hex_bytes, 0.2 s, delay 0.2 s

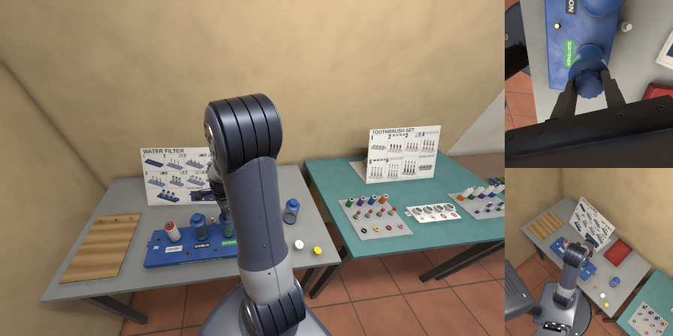R -105 626 420, 0 100 -2, -52 1 85, 37. Base. Camera 790, 0 67 74, 100 0 0

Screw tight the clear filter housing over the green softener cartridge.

7FC8058047F880ABA3B93800800800
